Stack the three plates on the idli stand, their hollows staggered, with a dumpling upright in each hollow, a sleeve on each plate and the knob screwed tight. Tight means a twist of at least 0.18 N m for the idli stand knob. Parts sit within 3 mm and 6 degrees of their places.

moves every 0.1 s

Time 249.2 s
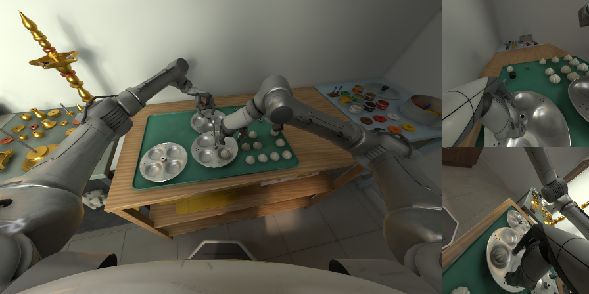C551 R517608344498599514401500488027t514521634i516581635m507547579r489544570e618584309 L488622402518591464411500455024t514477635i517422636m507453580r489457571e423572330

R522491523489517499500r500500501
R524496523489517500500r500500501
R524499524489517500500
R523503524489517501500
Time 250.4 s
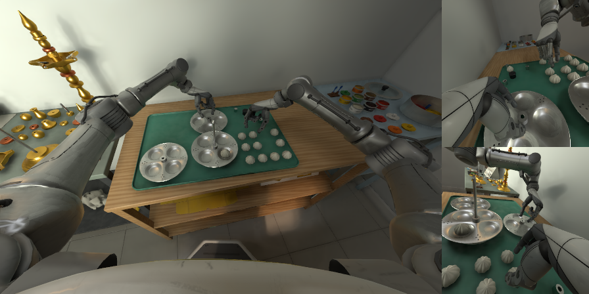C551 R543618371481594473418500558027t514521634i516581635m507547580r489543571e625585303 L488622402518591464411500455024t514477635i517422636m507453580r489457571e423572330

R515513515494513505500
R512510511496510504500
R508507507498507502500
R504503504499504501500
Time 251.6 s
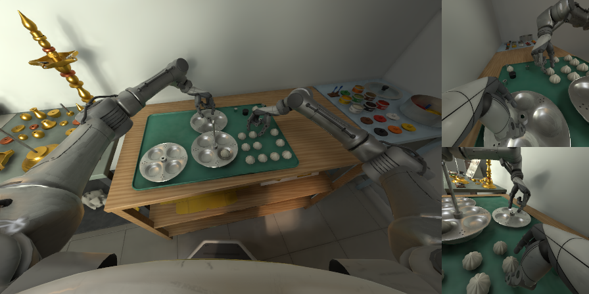C551 R545627375472591470427500568027t514521634i516581635m507547580r489543571e626590299 L488622402518591464411500455024t514477635i517422636m507453580r489457571e423572330

R497506497t501502500i500498500
R498503498t501505500i500495500
R499501498t501505500i500492500
R499500498t501505500i500495500
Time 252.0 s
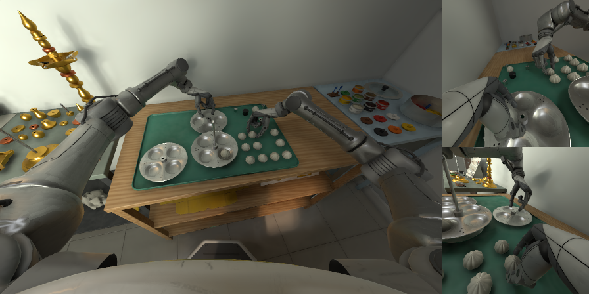C551 R545629374472591470427500568020t514525634i517575636m507547580r489543571e625592299 L488622402518591464411500455024t514477635i517422636m507453580r489457571e423572330

Rt501504500i500495500
Rt500502499i500498499
Rt500505499i500493499m500500498r500500498
Rt500506498m500500496r500500497
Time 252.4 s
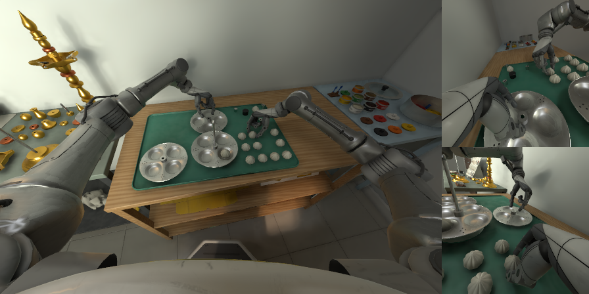C551 R545629374472591470427500568018t515526634i516573635m507547579r489544570e625592299 L488622402518591464411500455024t514477635i517422636m507453580r489457571e423572330

Rt501507499i501493499r500500497
R500498499t500508499i501493499m500500497r500500497
R499494497t500507499i501492498m500500497r500500497
R497489494t500507499m500500497r500500497
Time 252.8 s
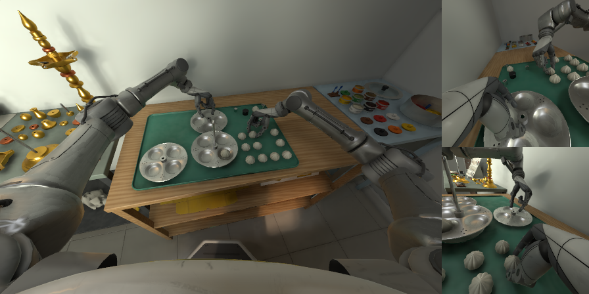C551 R544627373472591470427500568017t515527634i517572635m507547575r489544566e625591299 L488622402518591464411500455024t514477635i517422636m507453580r489457571e423572330

R493480490t500507498m500500497r500500497
R486472485t500507499m500500497r500501497
R475471482t500507499i501494499m500500497
R464475481t500507499m500501497
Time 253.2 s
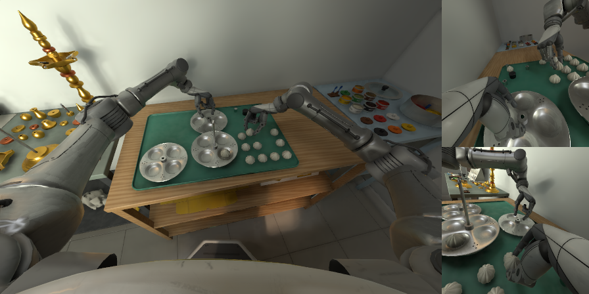C551 R537618368472591471427500569016t515528634i517572635m507547571r489544563e627589299 L488622402518591464411500455024t514477635i517422636m507453580r489457571e423572330

R456481482t500507499r500501499
R453486483t500506498
R453492485t500506498r500501499
R456496487t500506498
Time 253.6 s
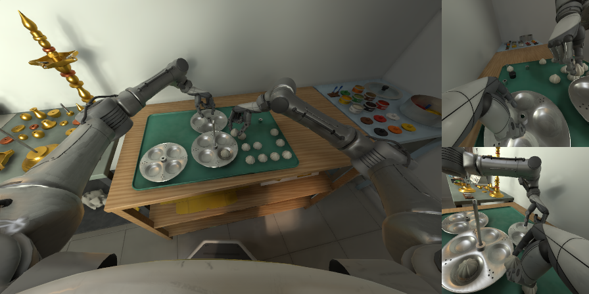C551 R519613361472591470427500568016t515528634i517572635m507548569r489546562e619590305 L488622402518591464411500455024t514477635i517422636m507453580r489457571e423572330

R463501489t500506499
R471504491t499506499
R481506493t500506499i501493498
R489504495t500506499
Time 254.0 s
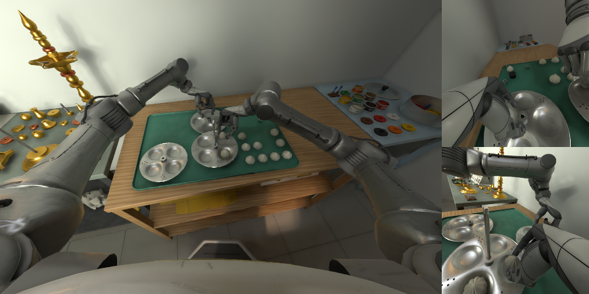C551 R508615359472591470427500568016t515528634i517571635m507548569r489546562e612593309 L488622402518591464411500455024t514477635i517422636m507453580r489457571e423572330

Rt500507499
R499500499t500507499i500494499
Rt500507499
Rt500507499
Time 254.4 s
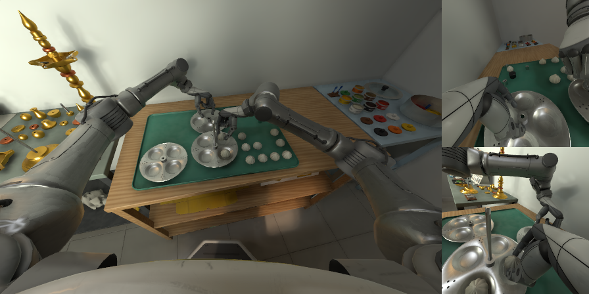C551 R507615358472591470427500568015t515529634i516571635m507548569r489546562e611593309 L488622402518591464411500455024t514477635i517422636m507453580r489457571e423572330

R500500499t500506499
R501503499t499506498i501493498
R501507500t499506498
R501508500t499506498
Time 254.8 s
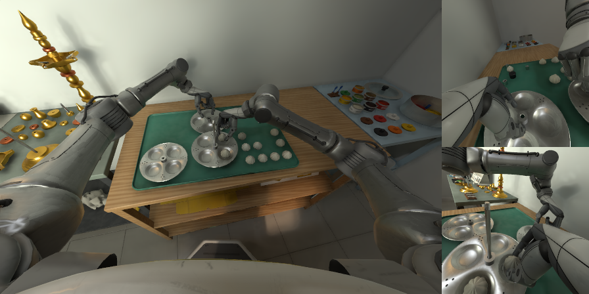C551 R508617359472591470427500568015t515528634i516571635m507548569r489546562e611594308 L488622402518591464411500455024t514477635i517422636m507453580r489457571e423572330

R500506499t500505499i501496499
R500503499t500502500i500499500
R500501499t500500501i500501500
R500500499t500499500
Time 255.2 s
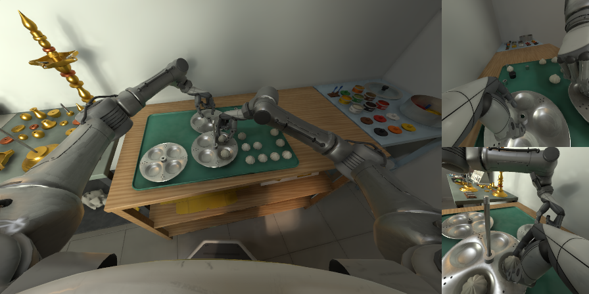C551 R508619359472591470427500568017t515527634i516572635m507548569r489546562e611595308 L488622402518591464411500455024t514477635i517422636m507453580r489457571e423572330

Ri500501500
Rt500499499i500501500
Rt500497500i500503500
hold
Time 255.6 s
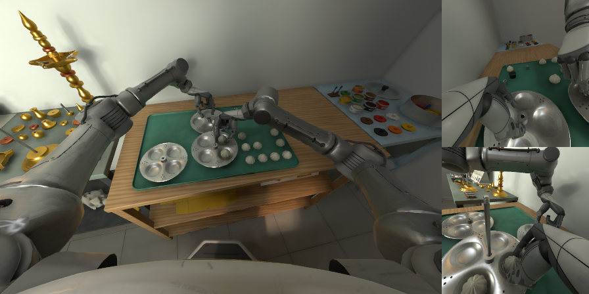C551 R508619359472591470427500568020t514525634i516574635m507548569r489546562e611595308 L488622402518591464411500455024t514477635i517422636m507453580r489457571e423572330

R501497500i500503500m500500501r500500501
R503492502m500499505r500498505
R509487508500499500500t500498500i500503500m500499508r500499506
R520484516500496500500t500497500i500504500m500499508r500499506
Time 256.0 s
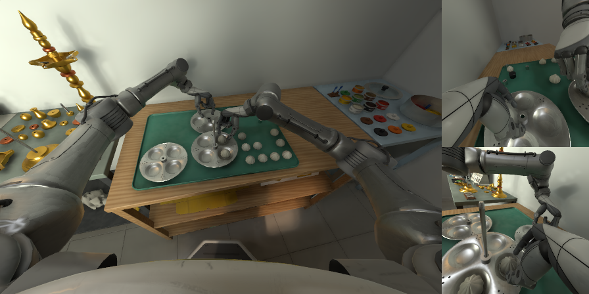C551 R510615361472591470426500568023t514523634i516578635m507547576r489544567e612593309 L488622402519591464411500455024t514477635i517422636m507453580r489457571e423572330

R532488522500493500500r500499505
R541500525500491500500m499500503
R542511524500490500500
R536517519500490500500m500500501
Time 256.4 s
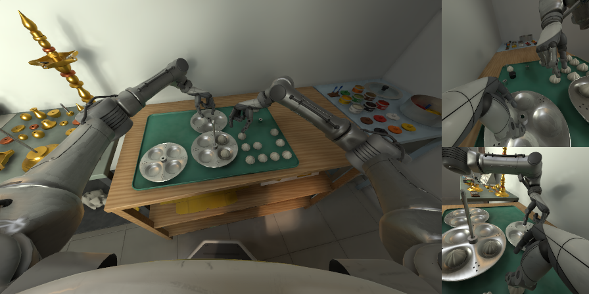C551 R526617371476591466418500557026t514521634i517580635m506547580r489543571e616587309 L488622402518591464411500455024t514477635i517422636m507453580r489457571e423572330

R527517513500492500500
R517513507500495499500
R510507504501497499500
R504502501
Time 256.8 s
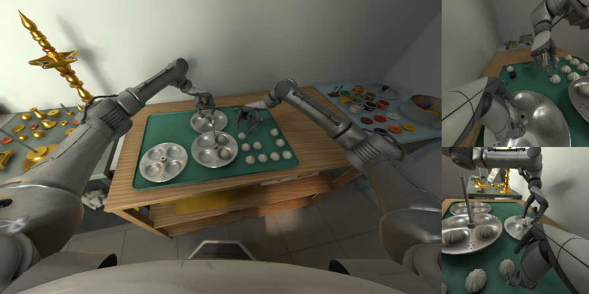C551 R533622374479591465414500552027t514521634i517580635m507547580r489543571e616587309 L488622402518591464411500455024t514477635i517422636m507453580r489457571e423572329

hold
hold
hold
R498503498
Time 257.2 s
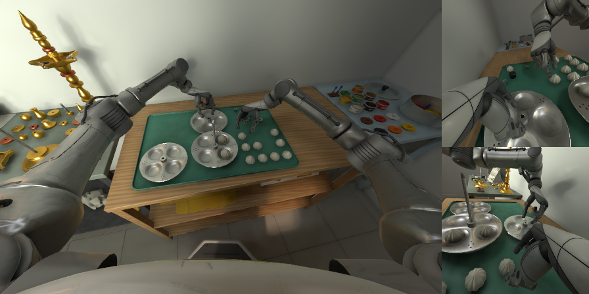C551 R533622374479591466414500552027t514521634i517580635m507547580r489543571e616588309 L488622402518591464411500455024t514477635i517422636m507453580r489457571e423572329

R497507497
R496512495
R496513494
R497511494
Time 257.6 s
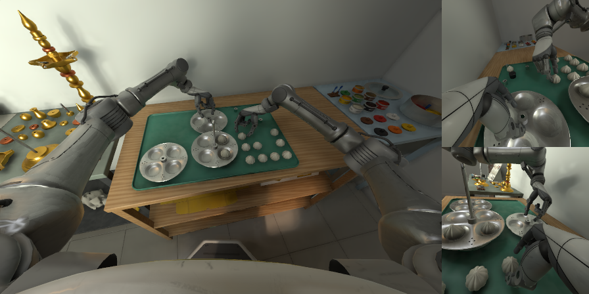C551 R532627373479591466414500552027t514521634i517580635m507547580r489543571e616590308 L488622402518591464411500455024t514477635i517422636m507453580r489457571e423572329

R498507496t500502500i499499500
R499503497t501505500i500495500
R499501498i500492500
Rt501504500i500495500
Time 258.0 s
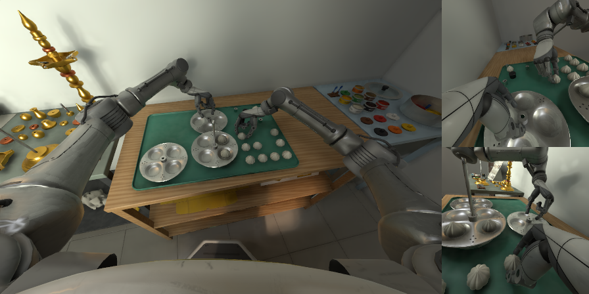C551 R531629372479591465414500552020t514525634i516575635m507547580r489543571e616591307 L488622402518591464411500455024t514477635i517422636m507453580r489457571e423572330

Rt501504500i500495500
Rt500502500i500497500
Rt500506499i501493499m500500498r500501498
Rt500506498i501493498m500500496r500500497
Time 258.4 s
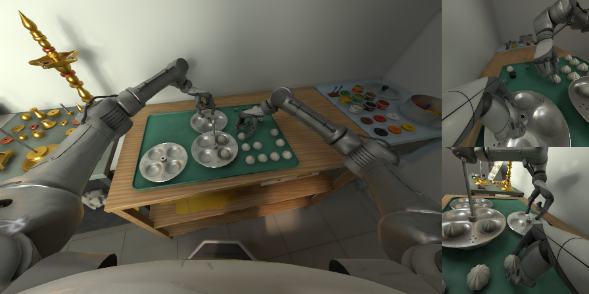C551 R531629372479591465414500552018t515526634i516574636m507547579r489544570e616591307 L488622402518591464411500455024t514477635i517422636m507453580r489457571e423572330

Rt501508498i501491498r500500497
R499498499t501508498m500500497r500500497
R497493497t500508499m500500497r500500497
R494486496500499500500t500508499m500500497r500500497
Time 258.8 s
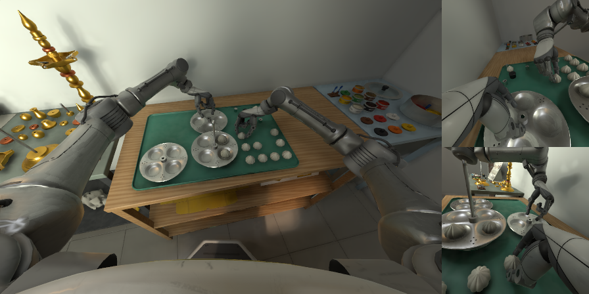C551 R531627371479591465414500551017t515527634i517572635m507547574r489544566e616591307 L488622402518591464411500455024t514477635i517422636m507453580r489457571e423572329

R486475494500496500500t500508499m500500497r500501497
R477466492499493500500t500507499m500500497
R466462489500489500500
R458464487500487500500t500507499m500501498r500501498
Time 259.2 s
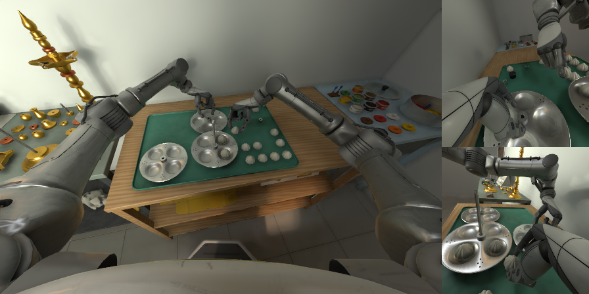C551 R520614368483591463409500541016t515527634i517572635m507547571r489545563e611586313 L488622402518591464411500455024t514477635i517422636m507453580r489457571e423572330

R452472485500487500500
R449482483500488500500
R448496480500488500500
R452507479500488500500
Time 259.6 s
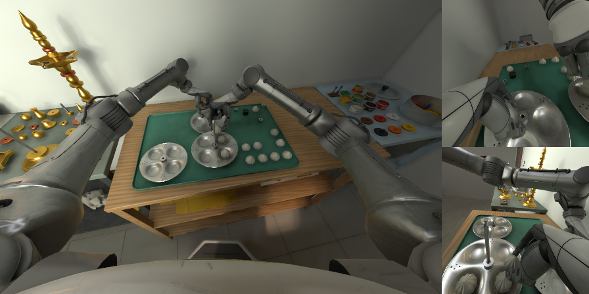C551 R500609361491591461403500524016t515528634i517572635m507548570r489545562e597583321 L488622402518591464411500455024t514477635i517422636m507453580r489457571e423572330

R460514481500489500500
R469514484500492501500t500506499
R480511489500495501500t500506499
R488507492500497500500t500506499
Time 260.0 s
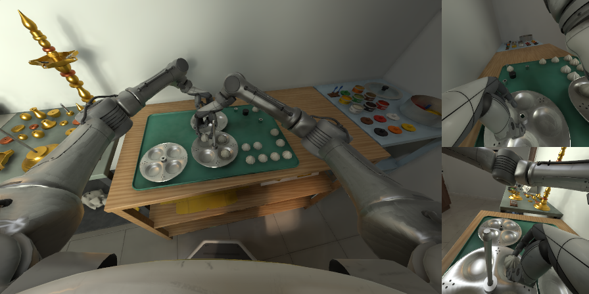C551 R489614356495591459401500514016t515528634i517571635m507548570r489545562e586586323 L488622402519591464411500455024t514477635i517422636m507453580r489457571e424572329

R495503496500498500500t500506499
Rt500506499
Rt500508498i501493498
Rt500508498
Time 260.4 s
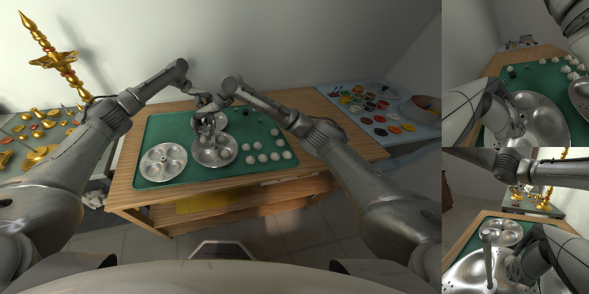C551 R488615355495591459401500512015t515528634i517571635m507548570r489545562e584586323 L488622402519591464411500455024t514477635i517422636m507453580r489457571e423572329

Rt500508498
Rt500507499
R501499499t500507499
Rt500507499
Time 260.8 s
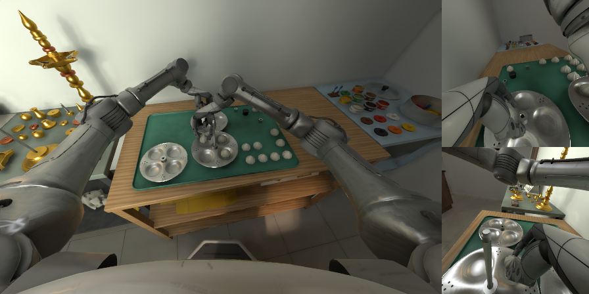C551 R488615355495591459401500512015t515529634i517571635m507548570r489545562e584586323 L488622402519591464411500455024t514477635i517422636m507453580r489457571e423572329

Rt500507498
R501499499t500507498
Rt500507498
Rt500507499
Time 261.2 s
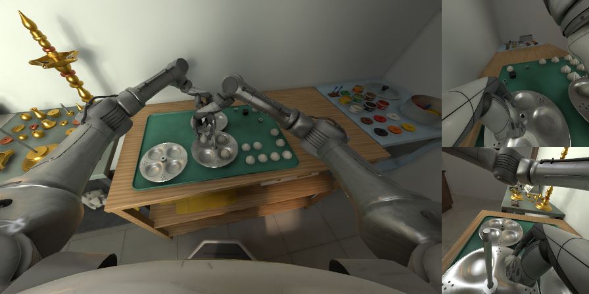C551 R488615355495591459401500512015t515529634i517571635m507548570r489545562e585586323 L488622402519591464411500455024t514477635i517422636m507453580r489457571e423572329

R501501498t500507499
R501505498t500507499
R501507499t500507498
R500507499t500507498
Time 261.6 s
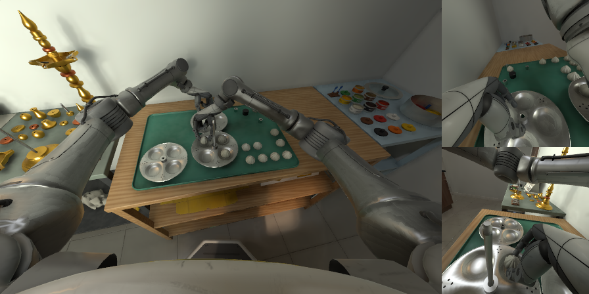C551 R488617355495591459401500512015t515529634i517571635m507548570r489545562e585587323 L488622402519591464411500455024t514477635i517422636m507453580r489457571e423572329

R500505499t500504499i500497499
R501503499t500500501i500499500
Rt500499500i500501500
Rt500499500
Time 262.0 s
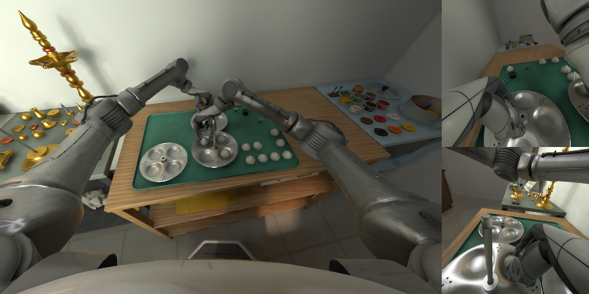C551 R488619355495591459401500512017t515527634i517572635m507548570r489545562e585588323 L488622402519591464411500455024t514477635i517422636m507453580r489457571e423572329

Ri500501500
Rt500499500i500501500
Rt499497500i500503500
hold
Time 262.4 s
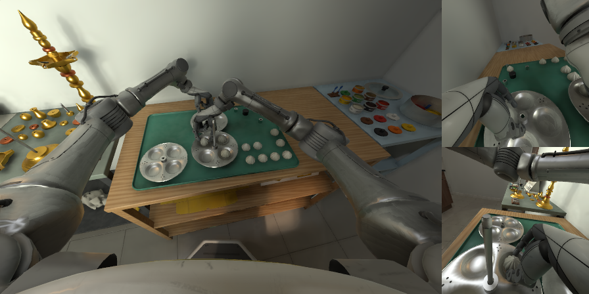C551 R488619355495591459401500512020t514525634i517575635m507548570r489545562e585588323 L488622402519591464411500455024t514477635i517422636m507453580r489457571e423572329

R501494502m500500501
R502488505501501500500i500501500m500499505r500499505
R509481508504504500500t500496500i500505500m500500506r500499506e509487504
R518477509507508499500m500500506r500498507
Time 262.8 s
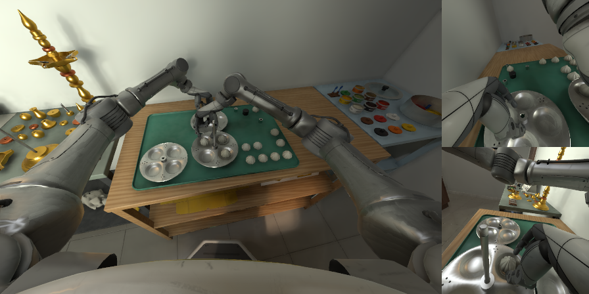C551 R491613358494593463401500516025t514522634i517578635m507547575r489544567e586585323 L489622402519591464411500455024t514477635i517422636m507453580r489457571e424571329

R526479507510512498500m500500505r500499505
R530485503511514497500t500499500
R532492499512515497500m499500503
R532495498512516496500r500500501
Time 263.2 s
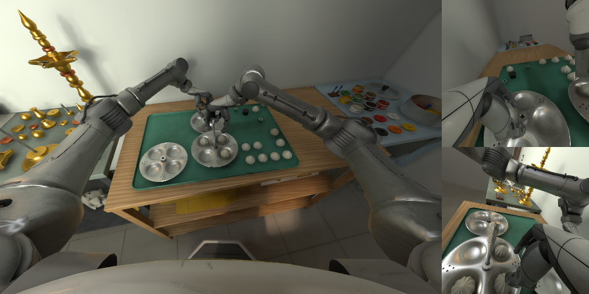C551 R502608360492598480407500536027t514520634i517580635m507547580r489543571e601582320 L488622402519591464411500455024t514477635i517422636m507453580r489457571e423572330

R531499496511516495500m500500501
R531501495511515494500
R530505494511515493500
R530508493510515493500
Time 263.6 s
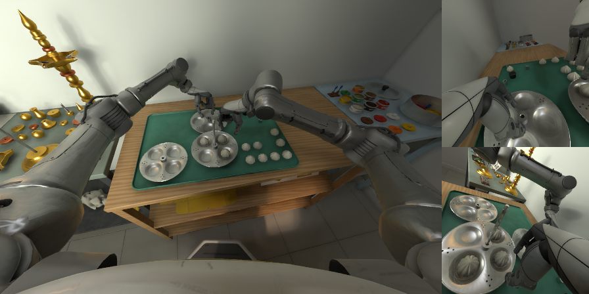C551 R515609360498600497417500556028t514520634i517581635m507547580r489543571e613583313 L488622402519591464411500455024t514477635i517422636m507453580r489457571e423572330

R528511491510515492500
R526514489510515492500
R524516488509516491500
R521517488508515491500
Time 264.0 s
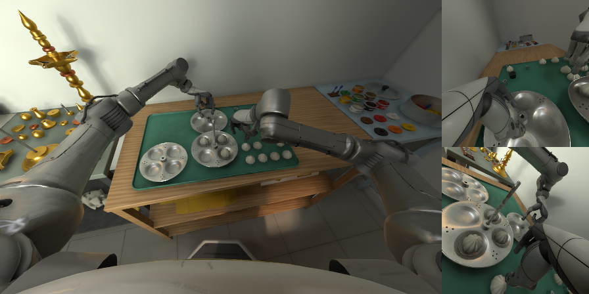C551 R527615356509599510432499573028t514520634i517581635m507547580r489543571e620588306 L488622402518591464411500455024t514477635i517422636m507453580r489457571e423572330

R517516489507513491500
R513515490506510492500
R508511492504507494500
R504508494502505496500
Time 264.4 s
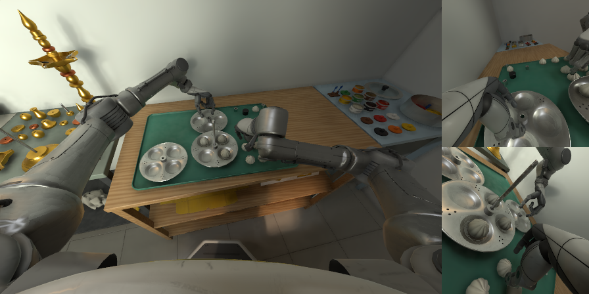C551 R532621353520597515442499581028t514520634i517581635m507547580r489543571e620593303 L488622402518591464411500455024t514477635i517422636m507453580r489457571e423572330

hold
hold
hold
hold
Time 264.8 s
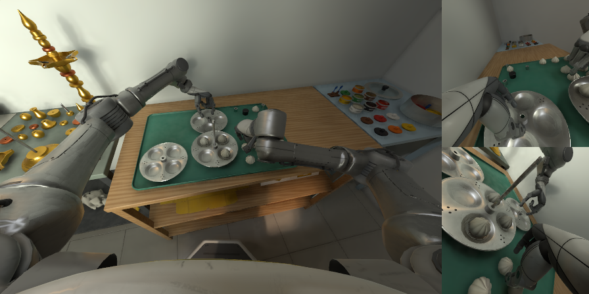C551 R532621353521597515443500582028t514520634i517581635m507547580r489543571e619594303 L488622402518591464411500455024t514477635i517422636m507453580r489457571e423572330

hold
hold
R499499499
hold
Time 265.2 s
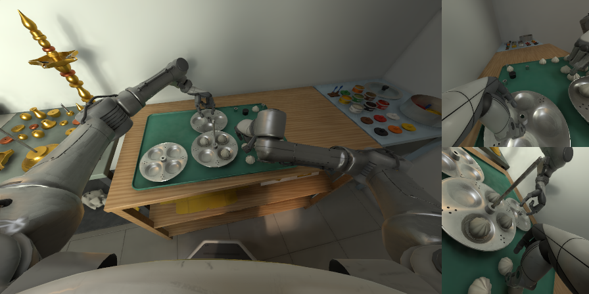C551 R532621353521597515443500582028t514520634i517581635m507547580r489543571e619594303 L488622402518591464411500455024t514477635i517422636m507453580r489457571e423572330

hold
hold
R501503500
R501508502
